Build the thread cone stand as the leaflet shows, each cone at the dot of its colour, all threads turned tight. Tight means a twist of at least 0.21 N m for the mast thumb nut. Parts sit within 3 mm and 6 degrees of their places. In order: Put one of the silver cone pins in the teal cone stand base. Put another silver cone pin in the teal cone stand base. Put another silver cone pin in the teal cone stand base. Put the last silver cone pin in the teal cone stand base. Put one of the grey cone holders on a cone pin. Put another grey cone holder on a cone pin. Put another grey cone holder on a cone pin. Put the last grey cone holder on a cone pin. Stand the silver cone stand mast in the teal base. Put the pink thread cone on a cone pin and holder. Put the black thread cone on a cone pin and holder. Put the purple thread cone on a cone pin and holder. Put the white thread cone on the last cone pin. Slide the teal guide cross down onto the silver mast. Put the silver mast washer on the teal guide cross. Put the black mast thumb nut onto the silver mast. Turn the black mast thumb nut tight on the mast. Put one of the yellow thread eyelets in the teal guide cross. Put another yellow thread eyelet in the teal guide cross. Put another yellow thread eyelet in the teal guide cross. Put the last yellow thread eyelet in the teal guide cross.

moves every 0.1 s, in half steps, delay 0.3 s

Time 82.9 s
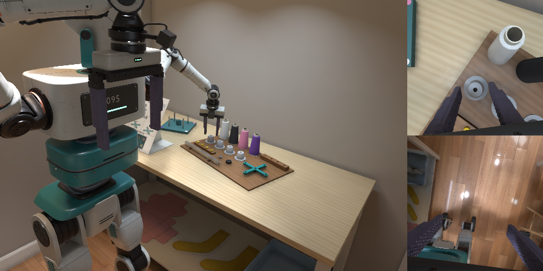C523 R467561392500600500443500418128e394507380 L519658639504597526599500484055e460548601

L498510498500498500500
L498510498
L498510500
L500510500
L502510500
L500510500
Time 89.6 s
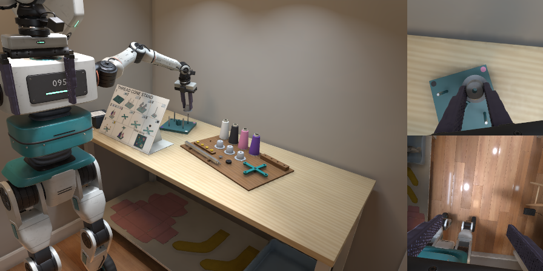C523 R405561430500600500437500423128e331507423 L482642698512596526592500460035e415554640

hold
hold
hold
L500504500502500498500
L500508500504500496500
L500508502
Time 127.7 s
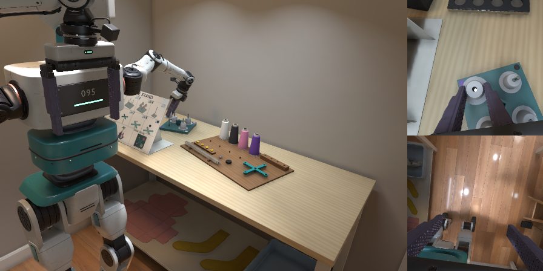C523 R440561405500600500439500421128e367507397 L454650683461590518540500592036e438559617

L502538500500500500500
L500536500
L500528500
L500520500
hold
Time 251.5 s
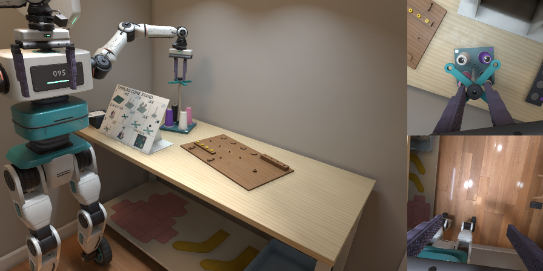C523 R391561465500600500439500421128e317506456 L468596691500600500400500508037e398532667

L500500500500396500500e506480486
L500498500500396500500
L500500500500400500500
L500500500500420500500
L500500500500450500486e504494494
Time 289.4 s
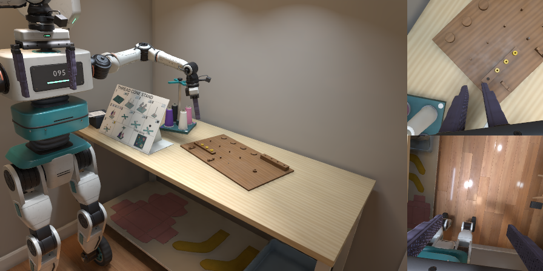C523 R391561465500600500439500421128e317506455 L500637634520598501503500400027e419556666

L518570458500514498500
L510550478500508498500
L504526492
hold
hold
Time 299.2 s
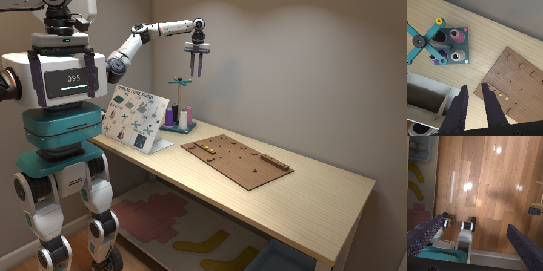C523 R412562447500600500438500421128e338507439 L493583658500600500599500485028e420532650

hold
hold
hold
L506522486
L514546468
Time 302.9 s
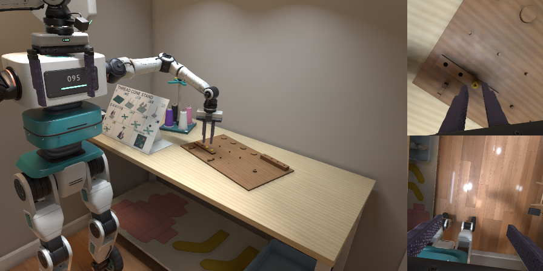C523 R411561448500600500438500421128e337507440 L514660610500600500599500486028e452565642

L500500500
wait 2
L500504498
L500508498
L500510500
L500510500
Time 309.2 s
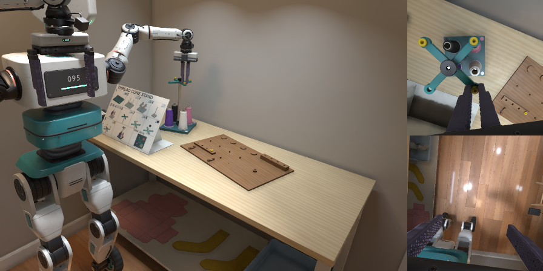C523 R411561448500600500438500421128e337507440 L477598677500600500599500485014e406532652

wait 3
L504476492500502498500
L510456476502508498500e500490496
L524466440506522498500
L538490406508536496500
L546510390510544494500
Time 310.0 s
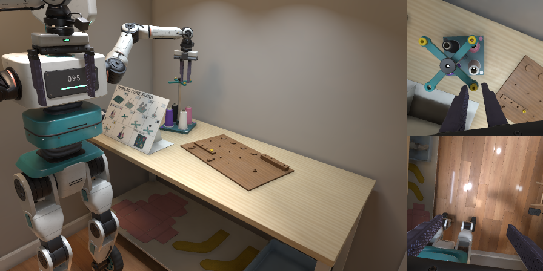C523 R411561448500600500438500421128e337507440 L477594675501600500599499484027e406532652

L550524390510546492500
L550548398508536494500
L550570410504524496500
L550588422502518498500
L548598430502518498500
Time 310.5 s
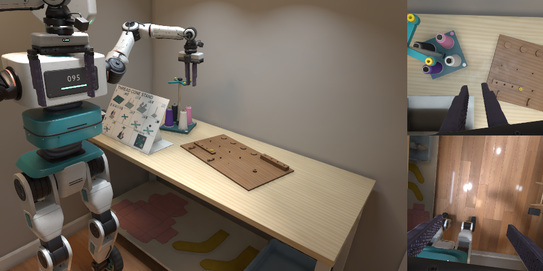C523 R411561448500600500438500421128e337506440 L489595649507599509587498450027e408529651

L546600434502518496500
L546600434502516496500
L546600434504516496500
L548600434504516496500
L548598436504516496500
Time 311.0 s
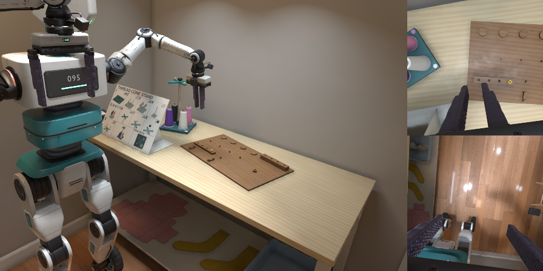C523 R411561448500600500438500421128e337506440 L502621628511599510576499435027e426536650

L546598436502516496500
L544594438502516496500
L542586444504514496500
L528570462504510496500
L516552482
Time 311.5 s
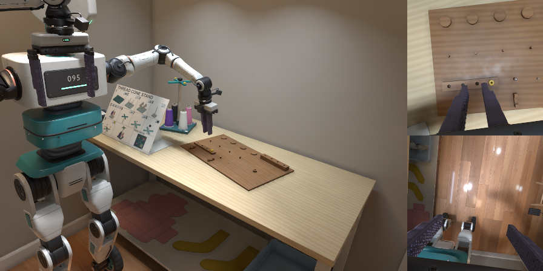C523 R411561448500600500438500421128e337506440 L515649609514598511565499424027e447555645

L508526494500502498500
hold
hold
hold
L500502502
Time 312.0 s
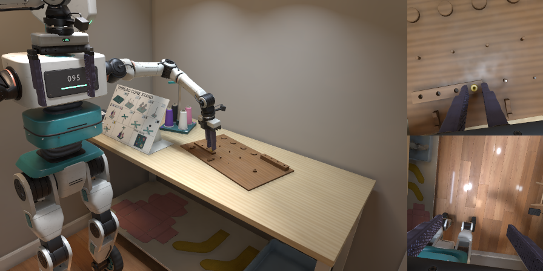C523 R411561448500600500438500421128e337506440 L520663602517598512560500420027e455572639

L500504502
L500508504
L500510504
L500510502
L500510500
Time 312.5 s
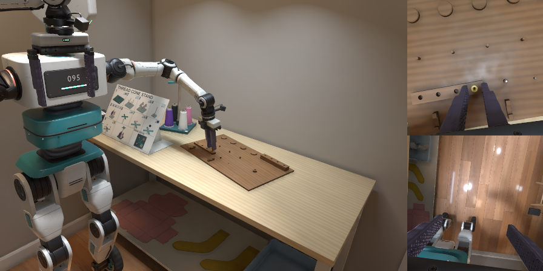C523 R411561448500600500438500421128e337506440 L520663602517598512560500420027e455571640

L500510500
L500510500
L500510500
hold
hold
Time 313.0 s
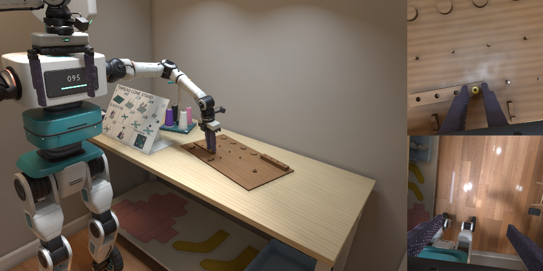C523 R411561448500600500438500421128e337506440 L520666602517598512560500420027e455572639

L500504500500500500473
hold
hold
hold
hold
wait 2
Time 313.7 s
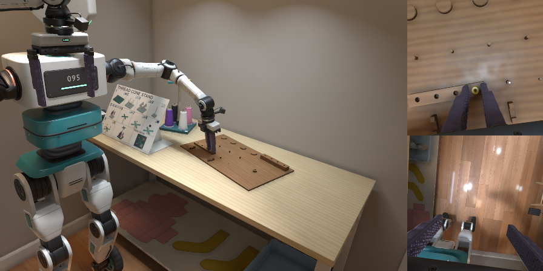C523 R411561448500600500438500421128e337506440 L520667602517598512560499420014e456573639

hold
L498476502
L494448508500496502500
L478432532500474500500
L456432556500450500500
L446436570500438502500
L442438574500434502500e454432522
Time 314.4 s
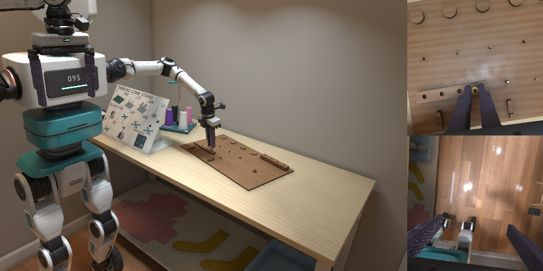C523 R411561448500600500438500421128e337506440 L519659604516598513563500422015e455569640

L442438574500432502500e448436520
L440438574500432502500
L440440574500434502500
L442440574500434502500
L442438572502434502500
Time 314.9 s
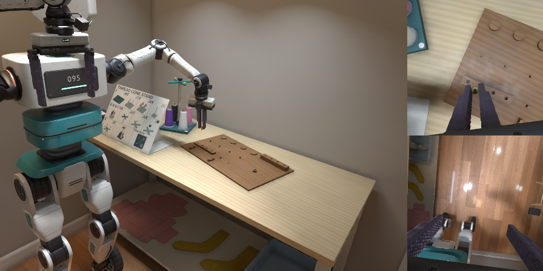C523 R411561448500600500438500421128e337507440 L504641624506598520596499473014e442549647

L440438572502434502500
L440440570500434502500
L442440570500434502500
L444440570500434502500e450474498
L444440570502434502500
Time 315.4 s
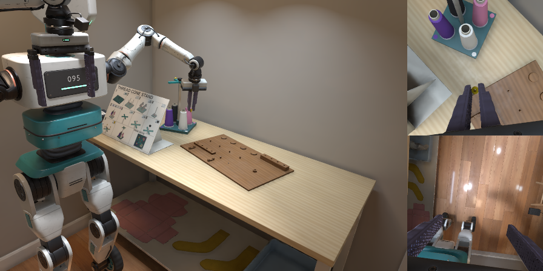C523 R411561448500600500438500421128e337507440 L487624644493598520593500536014e426533648

L442440570502436502500
L444438568502436502500
L444438568500434500500
L444440568500434500500
L446442566502438502500
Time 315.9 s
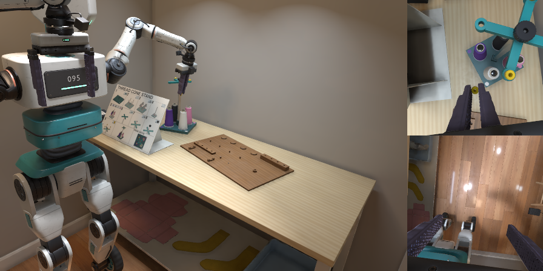C523 R411561448500600500438500421128e337507440 L471607664482598511553500585014e412525647

L452448562502442502500
L466478544502458502500
L480508526502476502500
L492514510
L498506502500498500500
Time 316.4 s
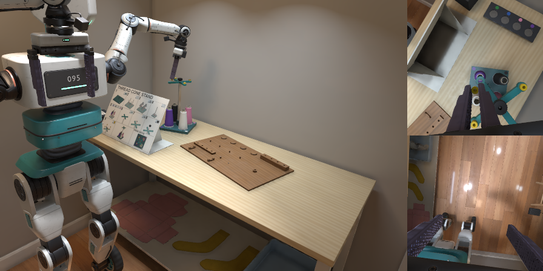C523 R411561448500600500438500421128e337507440 L457592681479598499496500600014e406521645

hold
hold
hold
L500504500
L498506498
L496508498
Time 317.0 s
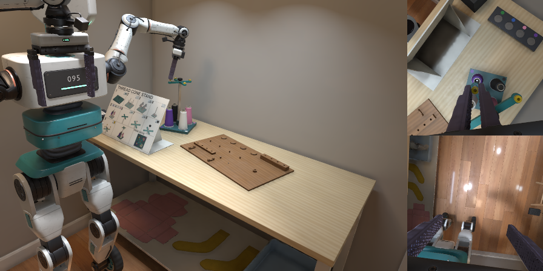C523 R411561448500600500438500421128e337507440 L455594683478598497488500599014e406521646

L498508500
L500508500
L500508500
L500508500
L500508500
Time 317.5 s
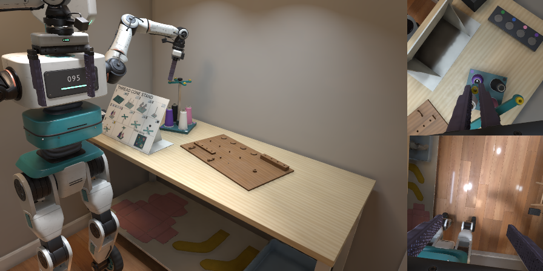C523 R411561448500600500438500421128e337507440 L455596683478598497489500599014e405522646

hold
L500502500
hold
hold
L500500500500500498513
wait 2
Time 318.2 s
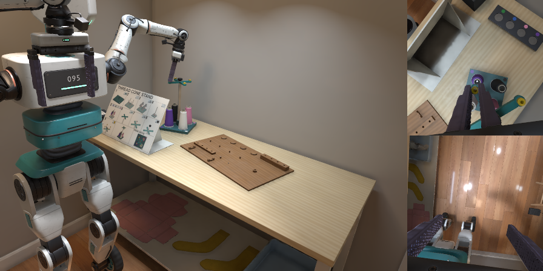C523 R411561448500600500438500421128e337507440 L454597683478598497489500599014e405522646

hold
hold
hold
hold
hold
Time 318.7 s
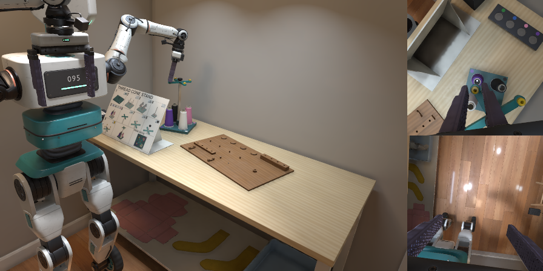C523 R411561448500600500438500421128e337507440 L454597683479598497489500599027e405522646

L502476500
L506450496500500500540
L524440480500500500540
L544442464500502500540
L560454452500500500538
L568466446
L570470446
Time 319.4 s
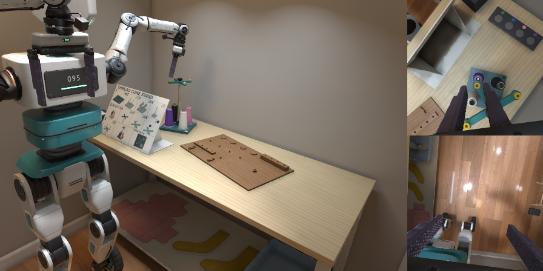C523 R411561448500600500438500421128e337507440 L457588681479598497489500599042e407520644

L566472448
L552478458
L536484470
L518492484
hold
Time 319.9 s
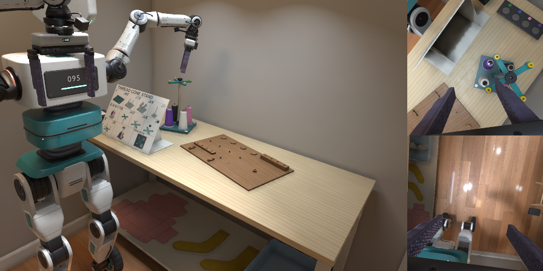C523 R411561448500600500438500421128e337507440 L475578667479598498489500599080e420516639

hold
hold
hold
hold
hold
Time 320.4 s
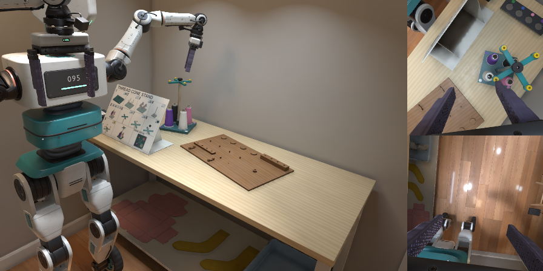C523 R411561448500600500438500421128e337507440 L480576663479598497489500599080e424516637

hold
hold
L502500500
hold
L500500500
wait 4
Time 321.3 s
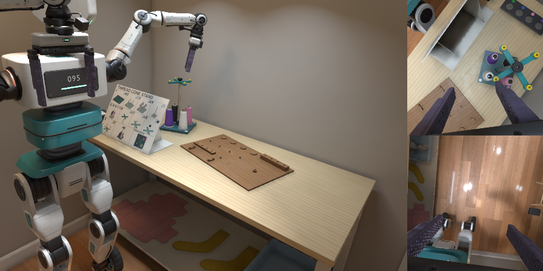C523 R411561448500600500438500421128e337507440 L480576663479598497489500599080e424516637

hold
hold
hold
hold
hold
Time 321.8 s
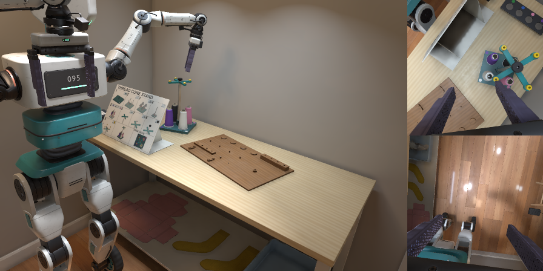C523 R411561448500600500438500421128e337507440 L480576663479598497489500599080e424516637

done
